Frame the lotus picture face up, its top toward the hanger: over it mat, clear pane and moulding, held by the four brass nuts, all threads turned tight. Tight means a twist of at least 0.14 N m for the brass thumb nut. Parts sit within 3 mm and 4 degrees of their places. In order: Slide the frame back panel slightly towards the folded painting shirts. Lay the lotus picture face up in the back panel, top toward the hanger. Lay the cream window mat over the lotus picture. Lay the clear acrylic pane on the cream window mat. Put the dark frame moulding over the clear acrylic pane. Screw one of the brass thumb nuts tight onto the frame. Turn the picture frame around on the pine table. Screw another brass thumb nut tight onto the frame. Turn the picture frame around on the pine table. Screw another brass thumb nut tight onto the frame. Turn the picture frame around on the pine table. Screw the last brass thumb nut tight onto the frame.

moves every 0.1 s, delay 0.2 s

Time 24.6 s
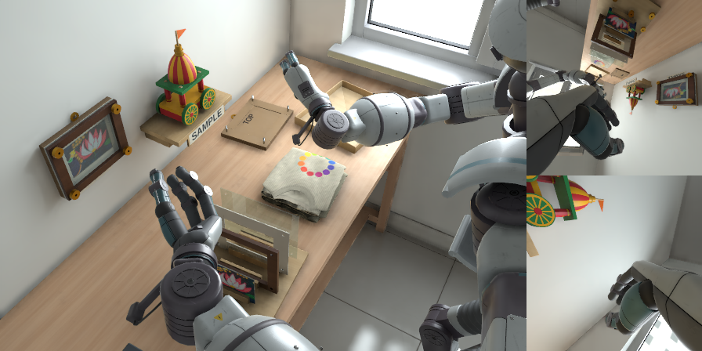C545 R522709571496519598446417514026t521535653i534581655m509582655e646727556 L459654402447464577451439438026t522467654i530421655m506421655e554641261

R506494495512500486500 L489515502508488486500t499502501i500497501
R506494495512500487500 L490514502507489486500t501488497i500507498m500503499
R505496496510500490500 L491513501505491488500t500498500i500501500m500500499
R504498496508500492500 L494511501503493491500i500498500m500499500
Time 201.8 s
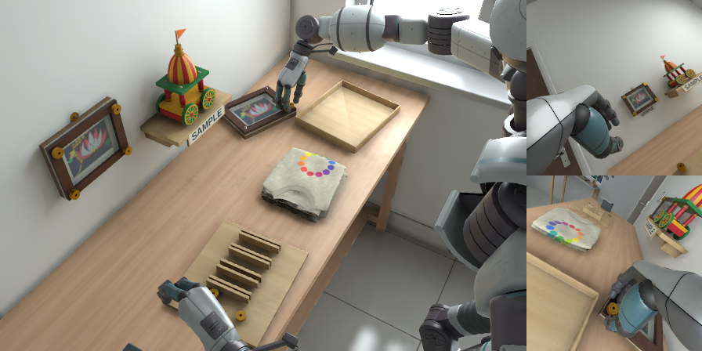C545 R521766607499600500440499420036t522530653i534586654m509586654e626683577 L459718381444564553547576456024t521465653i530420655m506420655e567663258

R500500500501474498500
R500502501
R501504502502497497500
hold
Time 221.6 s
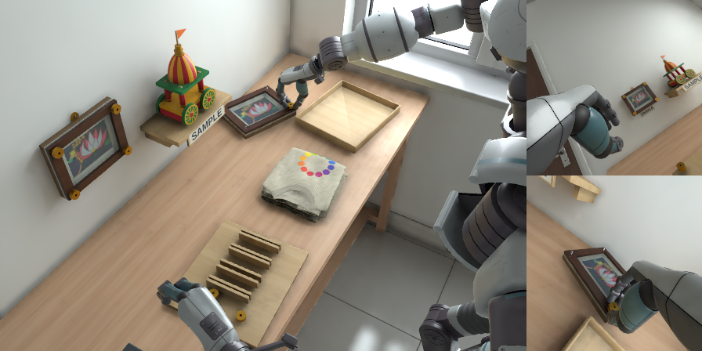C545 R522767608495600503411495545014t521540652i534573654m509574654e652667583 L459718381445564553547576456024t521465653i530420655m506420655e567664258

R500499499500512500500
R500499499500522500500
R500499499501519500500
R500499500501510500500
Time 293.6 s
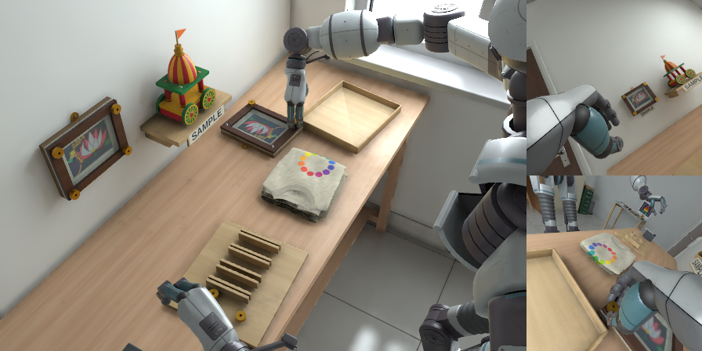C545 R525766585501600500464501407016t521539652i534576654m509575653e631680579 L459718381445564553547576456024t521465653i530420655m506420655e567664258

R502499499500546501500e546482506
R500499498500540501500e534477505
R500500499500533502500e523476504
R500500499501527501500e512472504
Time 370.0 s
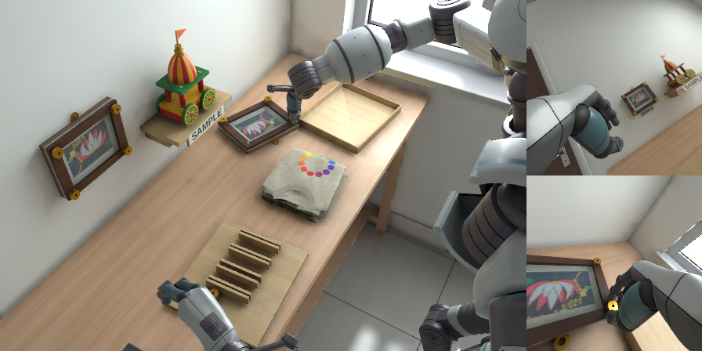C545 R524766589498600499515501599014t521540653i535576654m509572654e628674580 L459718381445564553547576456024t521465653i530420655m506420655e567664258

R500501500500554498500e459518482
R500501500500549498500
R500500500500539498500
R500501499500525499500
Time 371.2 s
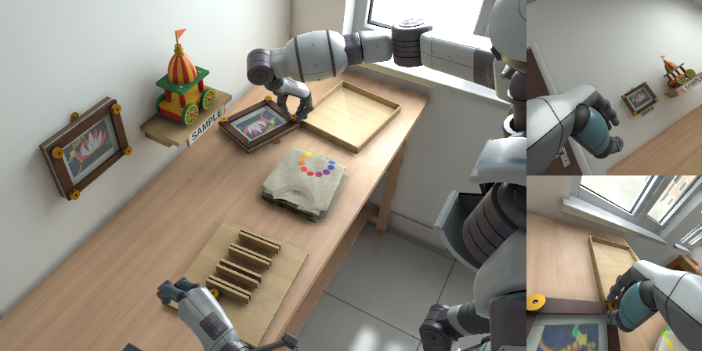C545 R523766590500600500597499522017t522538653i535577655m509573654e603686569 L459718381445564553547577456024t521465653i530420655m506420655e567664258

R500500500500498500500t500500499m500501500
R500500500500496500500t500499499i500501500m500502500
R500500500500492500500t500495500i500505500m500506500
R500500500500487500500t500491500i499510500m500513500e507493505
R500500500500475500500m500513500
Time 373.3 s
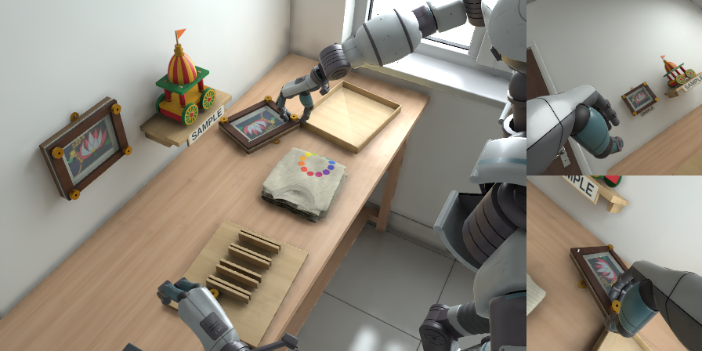C545 R524767589501600501405501532036t521530653i534586655m509586654e652662583 L459719381445565553547576456024t521465653i530420655m506420655e567664258

R500500501499480500500
R499499502499480500500
R499500501499479500500e499514499
R500501500500478500500e502525498
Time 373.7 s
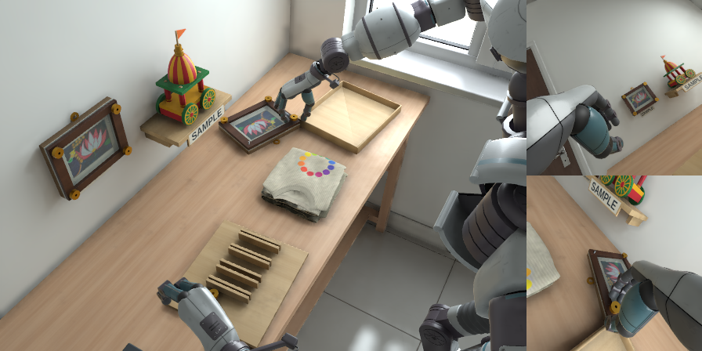C545 R524766589501600501400501502037t521530653i534586655m509587655e650658584 L459718381445564553547577456024t521465653i530420655m506420655e567664258

R500500500500477500500e500529497
R500499501499476500500e497528496
R499499501499473501500e491530495
R499501500500466500500e482536492
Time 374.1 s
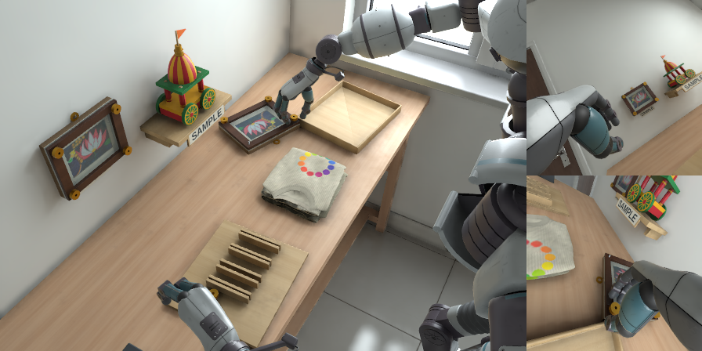C545 R524766590501600501405501470037t521530653i534586655m509587655e650667583 L459718381445564553547576456024t521465653i530420655m506420655e568664258

R499501500500460500500
R499502501500454499500
R499501501500449499500
R498500500500453499500
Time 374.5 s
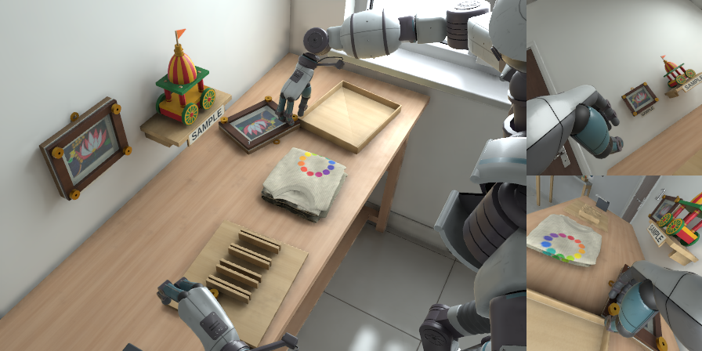C545 R524766590499600500432499427037t521530653i534586655m509587655e643680580 L459718381445564553547577456024t521465653i530420655m506420655e567664258

R498499500501462499500
R499499501501476498500
R500499501501490498500
hold
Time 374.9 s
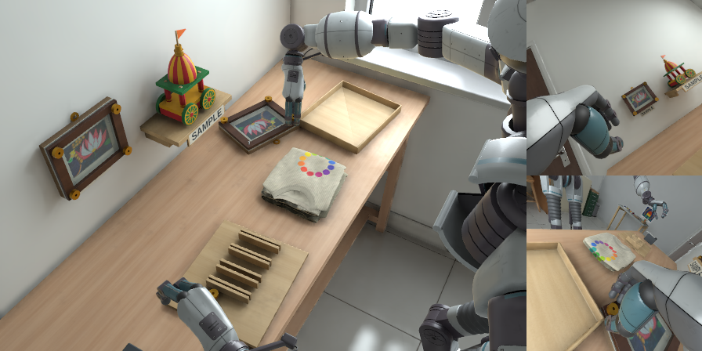C545 R523766590498600499487499401037t521530653i534586655m509587655e622684576 L459718381445565553547576456024t521465653i530420655m506420655e567664258

hold
hold
hold
hold
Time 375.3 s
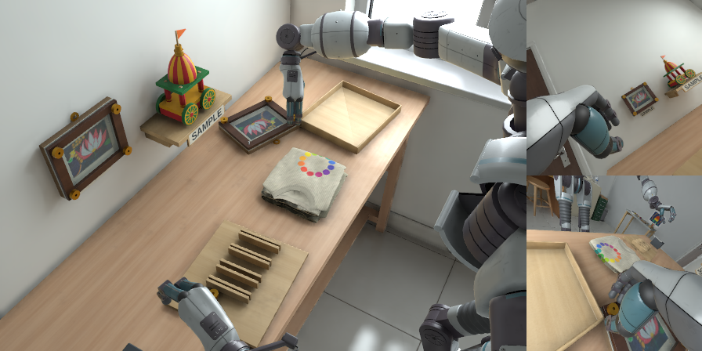C545 R524766590500600499491499400037t521530653i534586655m509587655e619684575 L459718381445564553547577456024t521465653i530420655m506420655e567664258

R499501500
hold
hold
hold
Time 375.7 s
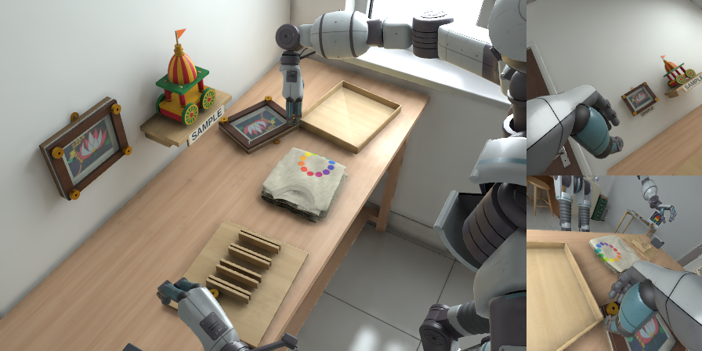C545 R523766590500600500491500400037t521530653i534586655m509587655e618684575 L459718381445564553547577456024t521465653i530420655m506420655e567664258

R501499501t500502500i500497500m500497500
R502499502t500505500i500494500m500493500
R502499503t500508500i500491500m500490500
R501500503500501500500t500510500i500495500m500494500
R500500502500502500500t500503500i500495500m500494499
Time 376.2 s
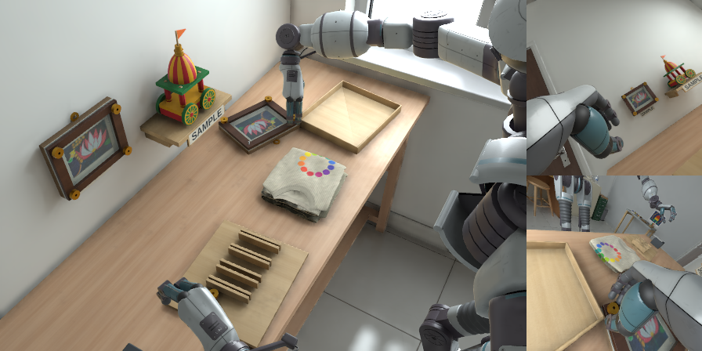C545 R524766590500600500491500400029t521533653i534582655m509582655e618684575 L459718381445564553547577456024t521465653i530420655m506420655e567664258

R500500501500503500500t500503500i500496500m500499499
R501500500500509500500i500498500m500497499
R501501500500518500500t501509497i499497498m500495498e521497506
R501501499501533500500t502515495i499495497m500493497
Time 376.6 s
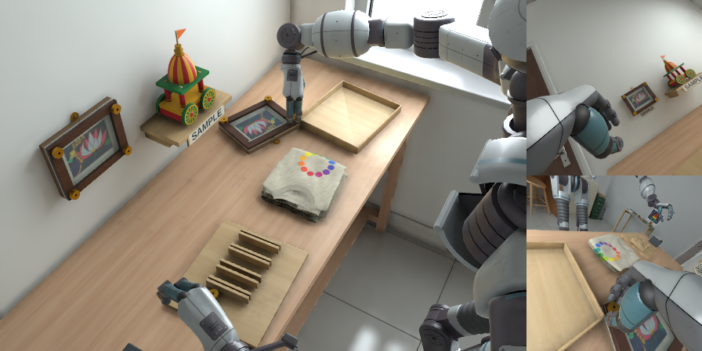C545 R524766591500600500487500401019t521538653i534576655m509577655e619684575 L459718381445564553547576456024t521465653i530420655m506420655e567664258

R501501499500546500500t502517495i499493498m500492497
R502500499500552501500t501517495i499492498m499492497e560493509
R501499499500551502500t501518495m499491497e552479510
R501500498500543502500i498492497e538470509
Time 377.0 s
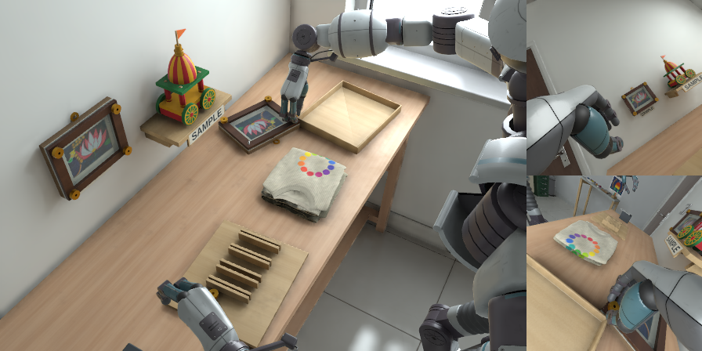C545 R524766591502600501439501421015t522541652i534576654m509576654e633683578 L459718381445564553547577456024t521465653i530420655m506420655e567664258

R501500498500533502500e523469507
R500500499500527501500e513469505
R501500500500526501500e507471504
R501500500500525501500
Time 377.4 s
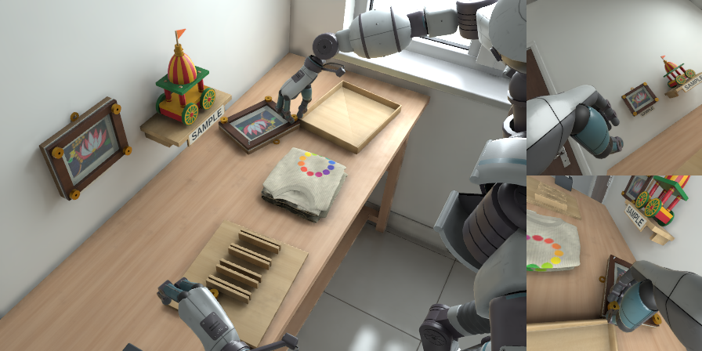C545 R524766591501600501406501467014t522541653i534576654m508576654e649672582 L459718381445564553547577456024t521465653i530420655m506420655e568664258

R501500499500523500500
R501501499500521500500e500485502
R500500499500520500500
R500500499500520500500
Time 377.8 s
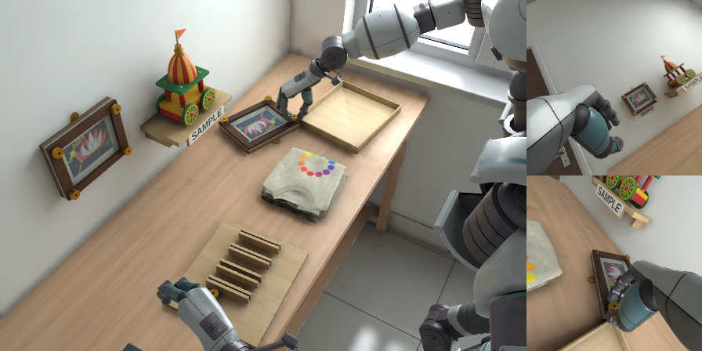C545 R524766590501600500400501501014t522541653i533576654m508576654e651663583 L459718381445564553547577456024t521465653i530420655m506420655e567664258

R500500499500522500500t500516494
R500501500500526500500e501508499
R499500500501529500500
R499500500501530500500
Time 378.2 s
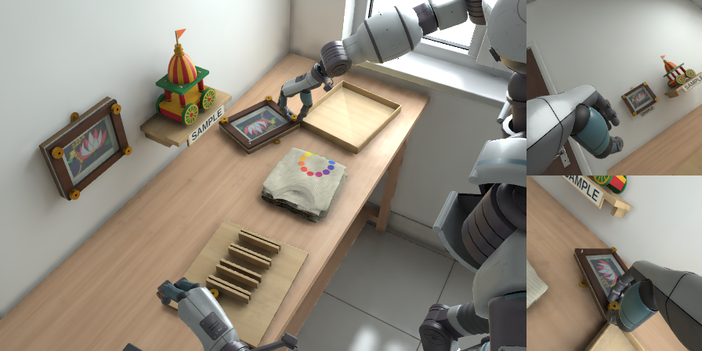C545 R524766590500600500405500532014t522541652i533576654m508576654e652661584 L459718381445564553547576456024t521465653i530420655m506420655e568664258

R499500500501535500500e486511499
R499500499500544500500
R499500499500551500500e463514497
R498500499501554499500t499516495
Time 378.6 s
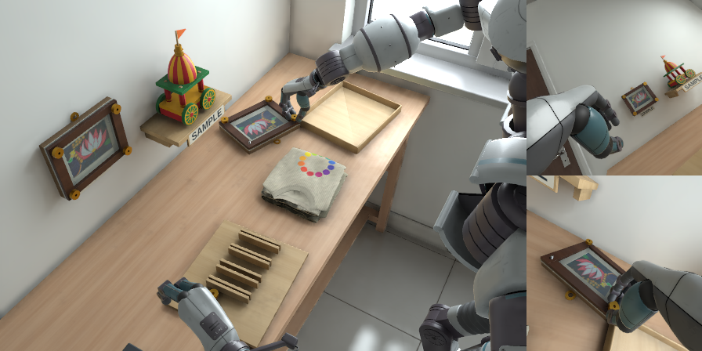C545 R524766590500600500431500572014t522541652i533576654m508576654e650665583 L459718381445564553547577456024t521465653i530420655m506420655e567664258

R498500500501555498500e449514493
R499499499500556498500
R499499499500556498500e448517487
R500500499500555498500
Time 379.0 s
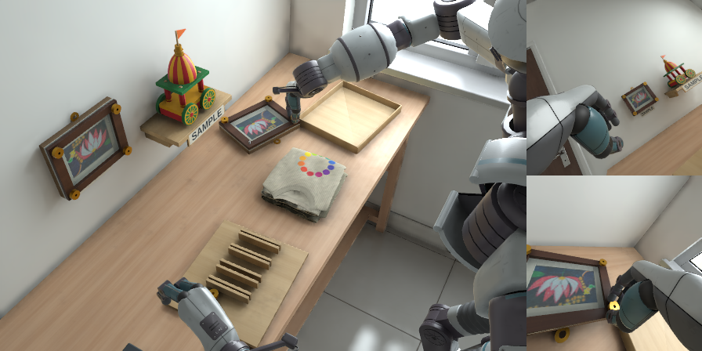C545 R524766590499600500502500600014t522541652i533576654m508576654e634671581 L459718381445564553547576456024t521465653i530420655m506420655e567664258

R499499499500555498500e454518483
R500499498500555498500
R499499498500550498500e465516483
R500500498499541499500
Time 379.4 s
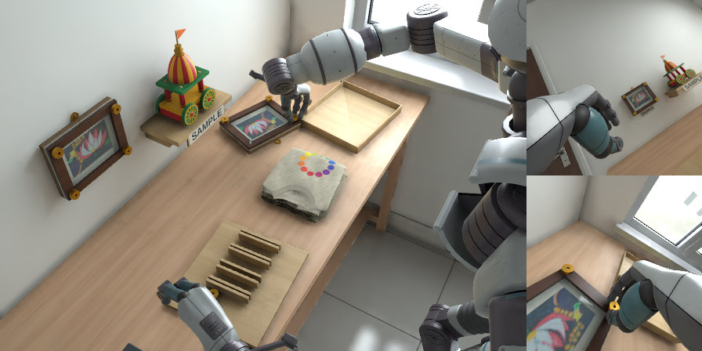C545 R523766590499600500573501568014t521541652i533575654m508576654e615679575 L459718381445564553547576456024t521465653i530420655m506420655e567664258

R500498499499527499500
R501499499499512499500
hold
Rt499514496i499494499m500493497
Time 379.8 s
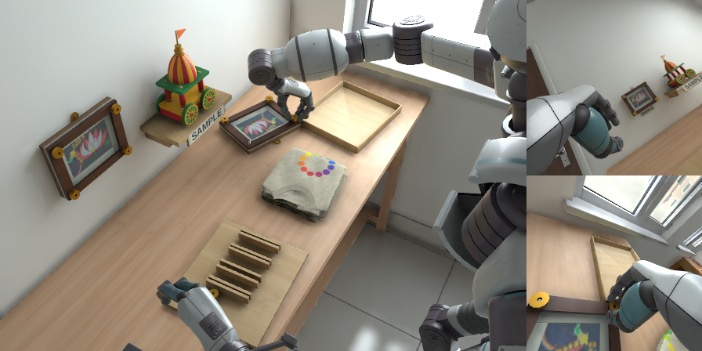C545 R524766590500600500597500523014t521541652i533575654m508576654e604685570 L459718381445564553547576456024t521465653i530420655m506420655e567664258

Rt498510497i499496499m501494498
hold
hold
R500498499
hold
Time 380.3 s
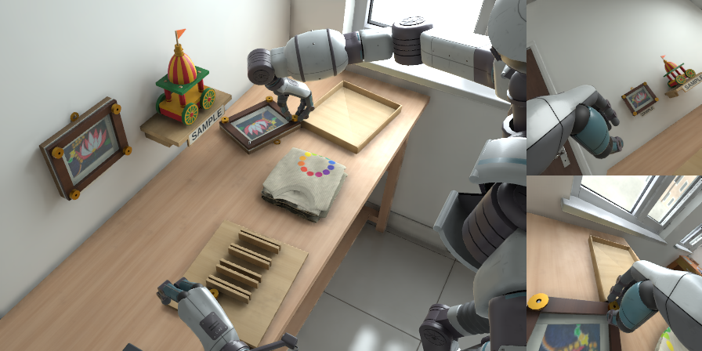C545 R524766590500600500597500523015t521541652i533576654m509576655e604685569 L459718381445564553547576456024t521465653i530420655m506420655e567664258

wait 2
Rt500505498i500498499m500497498
Rt501500500i500499500m500499500
Rt500499500i500501500m500501500
hold
R500499500500498500500t500499500i500501500m500501500
R500500500500495500500t500499500i500501500m500501500
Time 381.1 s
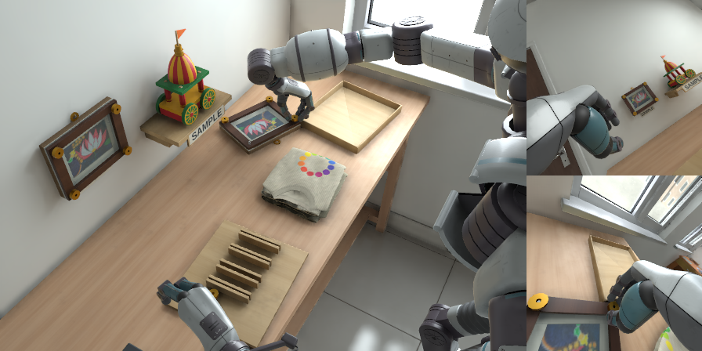C545 R524766590500600500597500523018t521539653i534577654m509578655e604685569 L459718381445564553547577456024t521465653i530420655m506420655e567664258

R500500500500489500500t500495500i500505500m500505500
R500501499500482500500t500492500i499510500m500510499
R501500499500467500500i500507500e517487511
R501500500500454500500m500504499
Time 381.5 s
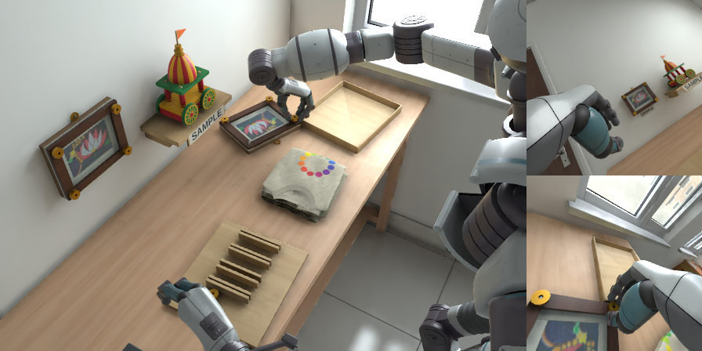C545 R523766590500600500595500531022t521538653i534579654m509580655e605684570 L459718381445564553547576456024t521465653i530420655m506420655e567664258

R502500500500447500500t501498501e536480517
R502500499500446501500m500498500
R501500499500446501500e546481515
R501500499499445501500
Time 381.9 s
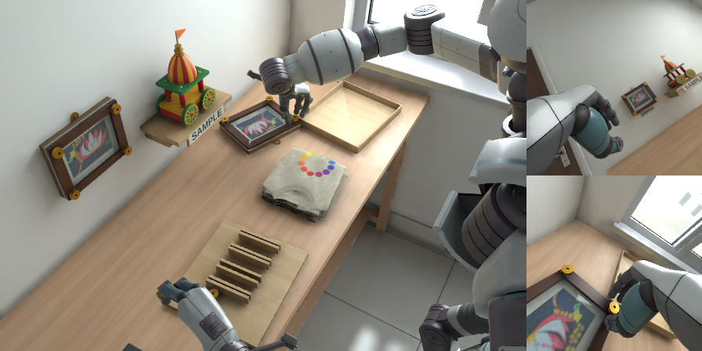C545 R523766590501600500561499579036t521531653i534586654m509588654e615678575 L459718381445564553547577456024t521465653i530420655m506420655e567664258

R501500500499445501500e551482511
R502500500499446501500
R501500500499446501500e549485506
R501500501499447502500
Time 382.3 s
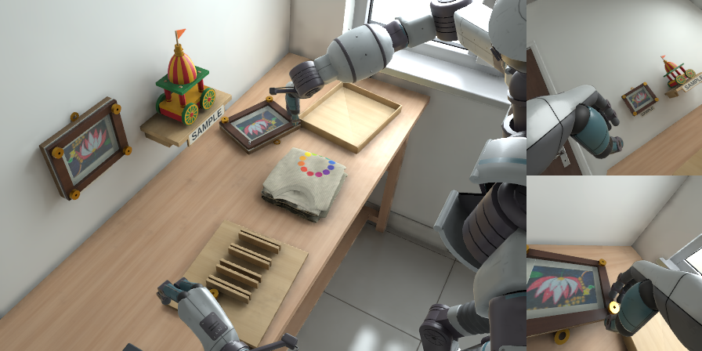C545 R524766589501600500486500599036t521530654i534586654m509586654e634671581 L459718381445564553547577456024t521465653i530420655m506420655e567664258

R501499501499454502500e532487502
R501499501498462502500
R500499501498466501500
R500500502499471501500e501483502
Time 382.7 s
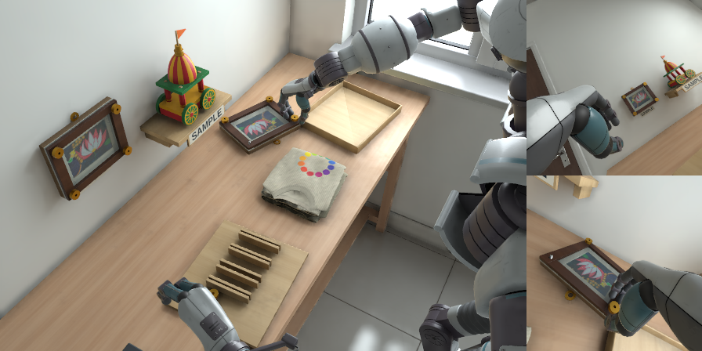C545 R524766589502600501422500563036t522530654i534586654m509586654e650665583 L459718381445564553547577456024t521465653i530420655m506420655e567664258

R499499501499476501500
R499499501499479501500
R500499502499480500500
R500500502499481500500
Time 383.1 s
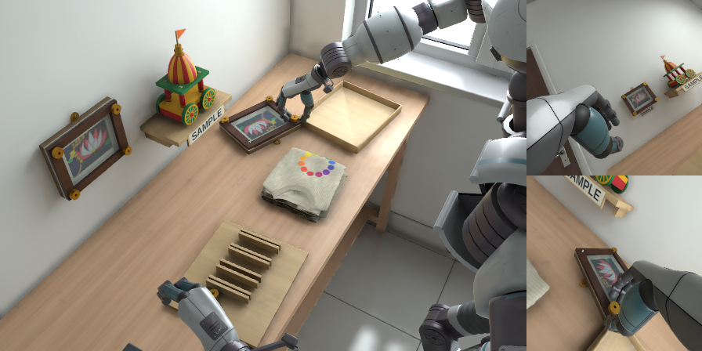C545 R524766589501600501403500524036t522530654i534586654m509586654e651659584 L459718381445564553547576456024t521465653i530420655m506420655e567664258

R499500501499480500500
R499500501499478500500e501521498
R499499501499477500500e502529497
R501500501499477500500e499530497
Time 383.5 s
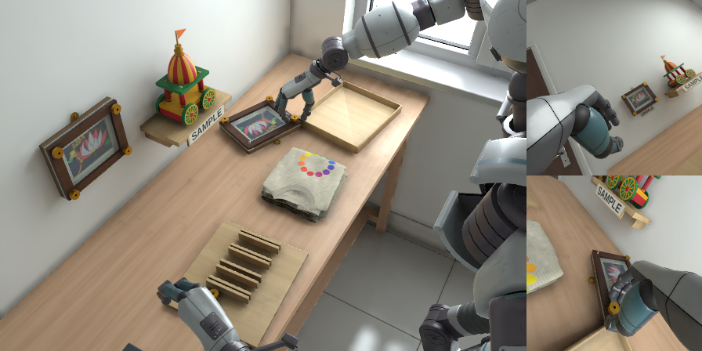C545 R524766590500600501400500495036t522530654i534586654m509586654e649658584 L459718381445564553547576456024t521465653i530420655m506420655e568664258

R500501500500477500500e495528496
R499500500500471500500e489531494
R498499500500463500500e477535492
R499502500500457500500
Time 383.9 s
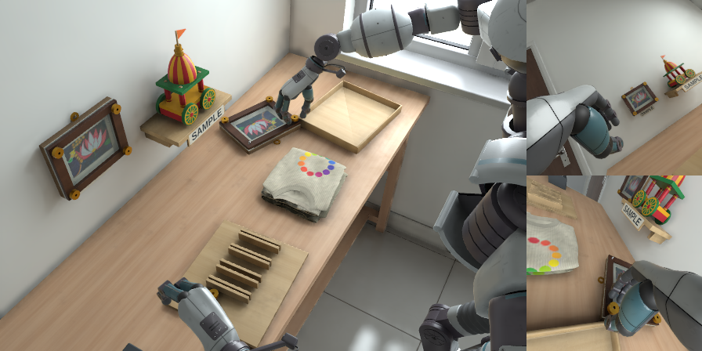C545 R524766590500600500407501462036t522530654i534586654m509586654e649670582 L459718381445564553547576456024t521465653i530420655m506420655e567664258

R499501501500452500500
R499500501500450499500
R498500501500456498500
R498499500501467498500e456498492
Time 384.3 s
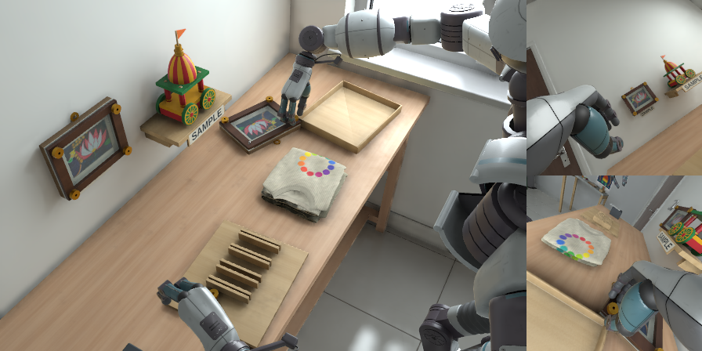C545 R524766590499600500445499416036t522530654i534586654m509586654e636682579 L459718381445564553547576456024t521465653i530420655m506420655e567664258

R499499501501482498500
hold
R501500501
hold
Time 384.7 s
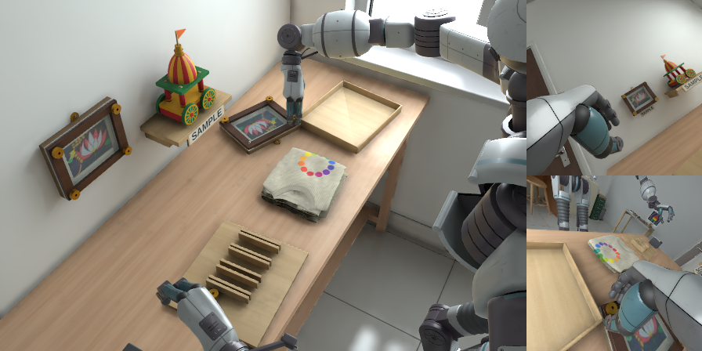C545 R523766590499600499491499400036t522530654i534586654m509586654e619683576 L459719381445565553547576456024t521465653i530420655m506420655e567664258

Rt500503500i500498500m500498500
R500501500t500507500i500495500m500495500
R501501501t500510500i500492500m500492500
R502501501500501500500t500505500i500490500m500490500
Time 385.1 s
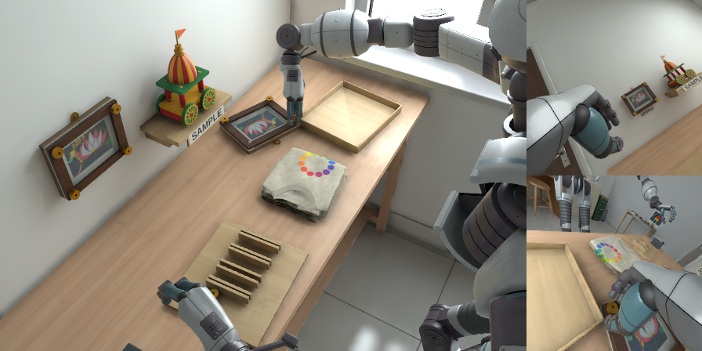C545 R524766590500600500491500400035t522530654i534586654m509586654e619683575 L459718381445564553547576456024t521465653i530420655m506420655e568664258

Rt500505500i500495500m500495500
R501500501500501500500t500501499m500499500
R500500501500504500500t501510497i499498499m499498498
R500500500500510500500t501517495i499494498m499493497
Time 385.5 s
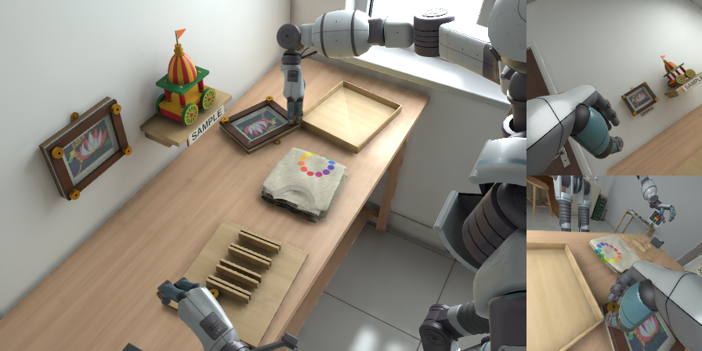C545 R524766590500600500490500400019t521537654i534576655m509577655e619683576 L459718381445564553547577456024t521465653i530420655m506420655e567664258

R500500500500519500500t502521493i498491497m499490496
R501500500501535500500e541497509
R501500500501547501500t502519494i498491497
R502500499500552501500m500490496e559490509
